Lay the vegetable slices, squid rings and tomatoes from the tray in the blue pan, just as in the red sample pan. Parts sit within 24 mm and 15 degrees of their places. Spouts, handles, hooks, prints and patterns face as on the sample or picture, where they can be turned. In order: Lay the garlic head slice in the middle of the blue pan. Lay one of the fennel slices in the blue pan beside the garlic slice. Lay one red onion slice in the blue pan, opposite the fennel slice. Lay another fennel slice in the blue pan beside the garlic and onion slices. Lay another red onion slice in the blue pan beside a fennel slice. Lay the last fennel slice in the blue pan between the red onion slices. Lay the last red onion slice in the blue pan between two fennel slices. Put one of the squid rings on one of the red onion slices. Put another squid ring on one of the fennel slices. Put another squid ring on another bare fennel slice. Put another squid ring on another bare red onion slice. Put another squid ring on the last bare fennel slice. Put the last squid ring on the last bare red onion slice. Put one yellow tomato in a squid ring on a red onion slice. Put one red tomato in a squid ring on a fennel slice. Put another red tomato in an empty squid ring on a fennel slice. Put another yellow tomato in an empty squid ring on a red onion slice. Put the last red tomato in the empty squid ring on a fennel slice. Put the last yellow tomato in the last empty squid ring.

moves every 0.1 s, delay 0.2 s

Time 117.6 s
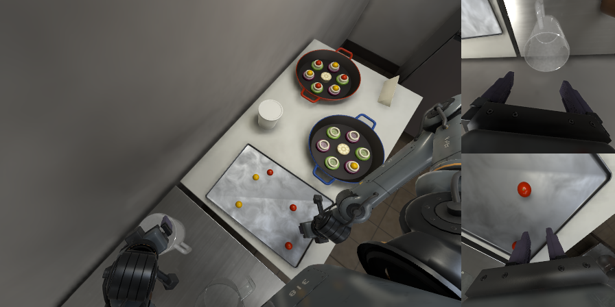C569 R567708249500600500598500518034e615604304 L444654249476591534418500442094e490648165 E465569

R481515481
R491511490
hold
hold
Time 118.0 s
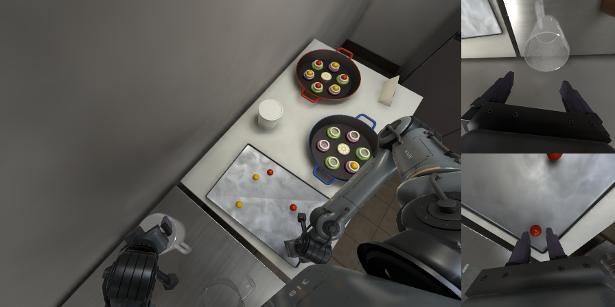C569 R556713237500600500598500518034e605618300 L444654249476591534418500442094e490648165 E465569

hold
R500506501
R500512502
R500513502
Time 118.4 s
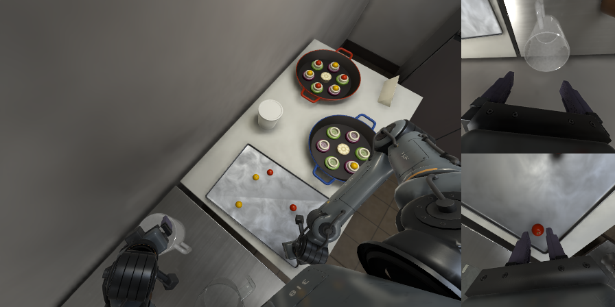C569 R556714237500600500598500518034e605618300 L444654249476591534418500442094e490648165 E465569

R500510501500500500497
R500507500
R500505499500500500496
hold
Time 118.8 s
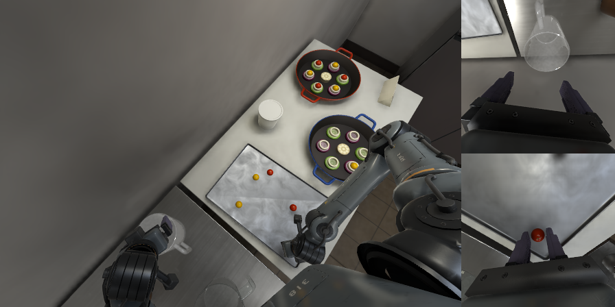C569 R556719238500600500598500518034e603619300 L444654249476591534418500442094e490648165 E465569

R500501500500500500497
hold
R500500500500500500497
hold
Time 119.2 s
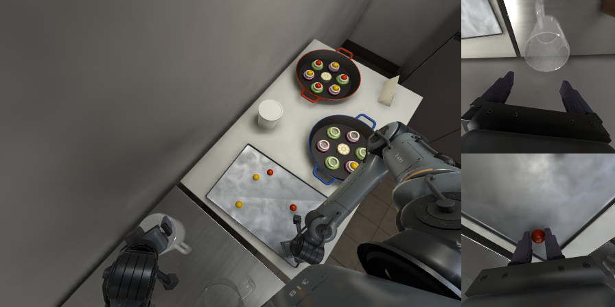C569 R556720238500600500598500518028e603620300 L444654249476591534418500442094e490648165 E465569

hold
R501488501e502494504
R503476503
R513469513
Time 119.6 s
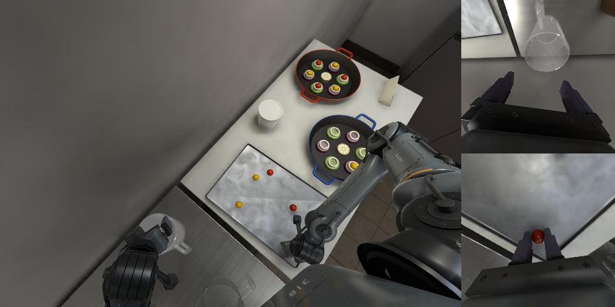C569 R556718238500600500598500518027e603619301 L444653249476591534418500442094e490648165 E465569

R523470523
R532478531
R535489534e545449494
R537496536
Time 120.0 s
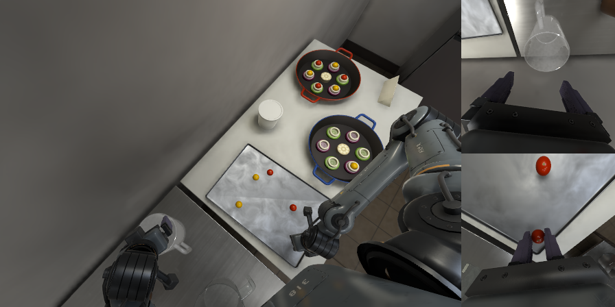C569 R565706247500600500598500518027e616603304 L444654249476591534418500442094e490648165 E465569

R538499537
R536500538
R537500537
R538500537
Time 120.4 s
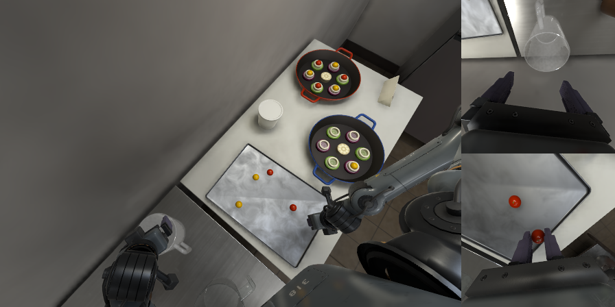C569 R581704263500600500598500518027e631582298 L444653249476591534418500442094e490648165 E465569

R538500537
R538500536
R537501537
R537501537
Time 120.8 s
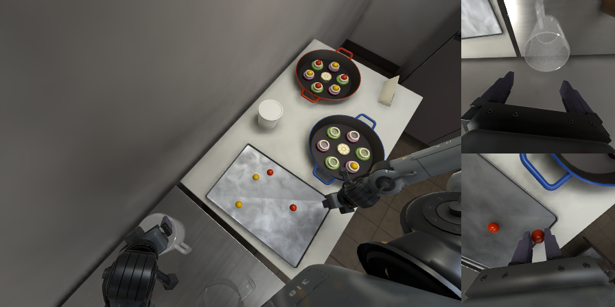C569 R598704280500600500598500518027e638569291 L444653249476591534418500442094e490648165 E465569

R537500537
R537499537
R537500537e504495494
R537500537
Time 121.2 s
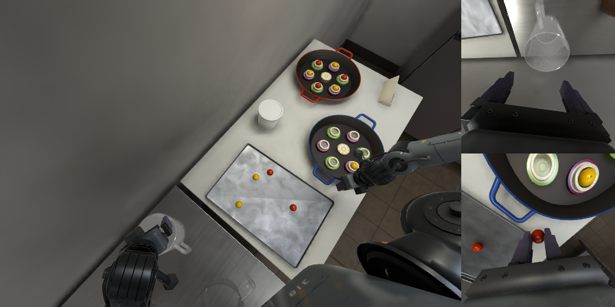C569 R615704296500600500598500518027e640564288 L444653249476591534418500442094e490648165 E465569

R537500536
R538500536
R537500537
R537501537
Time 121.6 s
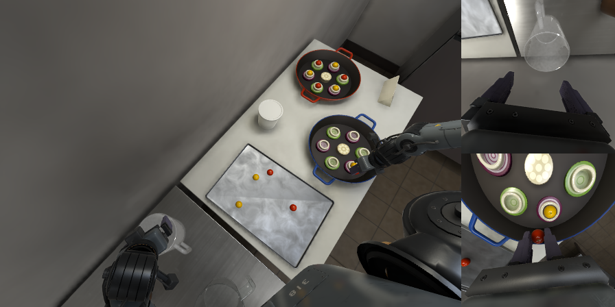C569 R631705313500600500598500518027e640564288 L444653249476591534418500442094e490648165 E465569

R536502536
R530504530
R522506522
R512504512
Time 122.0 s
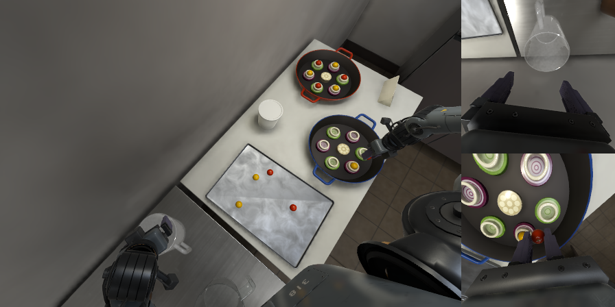C569 R647705328500600500598500518027e637569292 L444653249476591534418500442094e490648165 E465569

hold
hold
hold
R499510505
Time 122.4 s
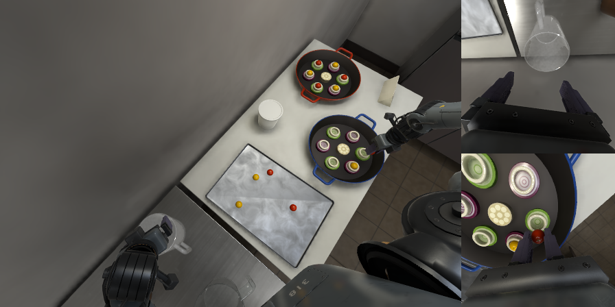C569 R650706331500600500598500518027e636571294 L444653249476591534418500442094e490648165 E465569

R498519510
R497520507
R500515502
R501510500
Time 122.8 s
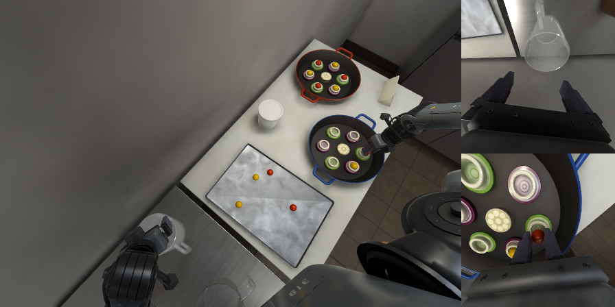C569 R649713334500600500598500518027e633577297 L444653249476591534418500442094e490648165 E465569

R500506500500500500507
hold
hold
R500500500
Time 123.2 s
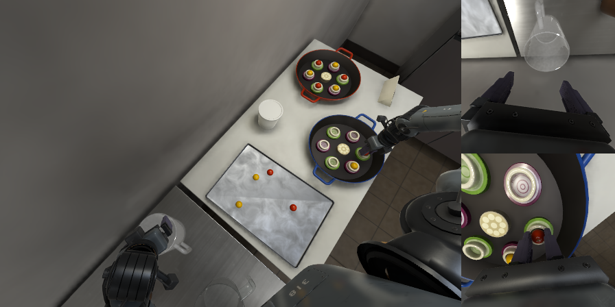C569 R649716334500600500598500518027e632580298 L444653249476591534418500442094e490648165 E465569

hold
hold
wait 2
R497490498
R492480494
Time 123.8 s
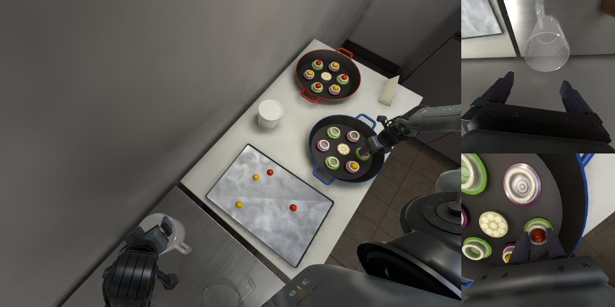C569 R649716334500600500598500518034e632580298 L444653249476591534418500442094e490648165 E465569

R479480485
R463486474
R455493469
R455498468
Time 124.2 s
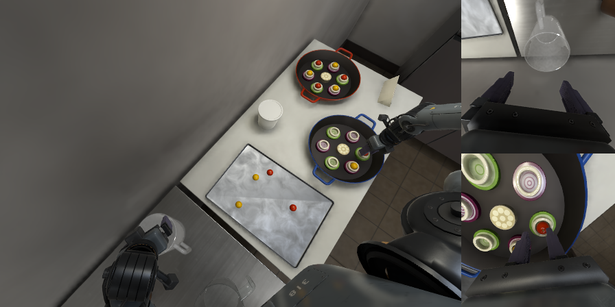C569 R642709329500600500598500518034e637570293 L444653249476591534418500442094e490648165 E465569

R455500469
R455500468
R455500468
R455501469
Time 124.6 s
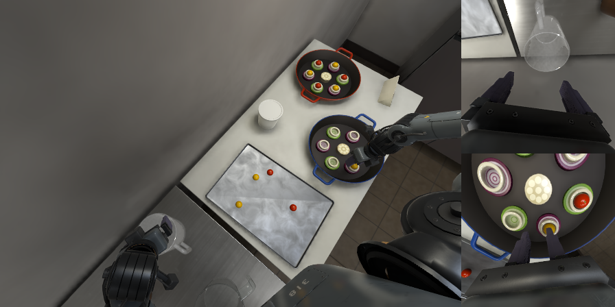C569 R622707315501600500598499518034e638567292 L444653249476591534418500442094e490648165 E465569

R455501469
R455500468
R455500468
R455500468
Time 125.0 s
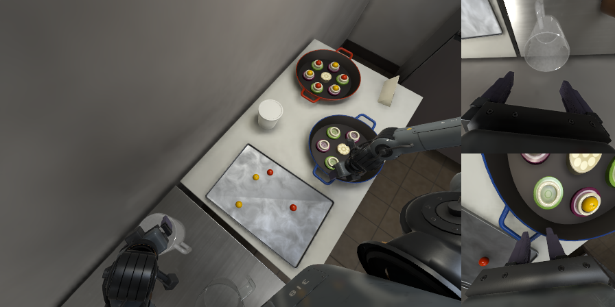C569 R602707301500600500598500518034e636571294 L444653249476591534418500442094e490648165 E465569

R455500468
R456501469e481524518
R456503469e475528521
R456505472
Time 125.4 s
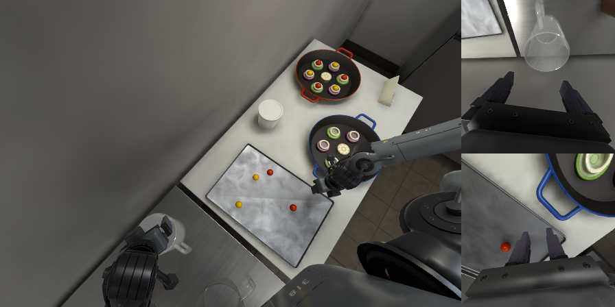C569 R582707286500600500598500518034e630581300 L444653249476591534418500442094e490648165 E465569

R466511474
R477515483
R489511492
hold
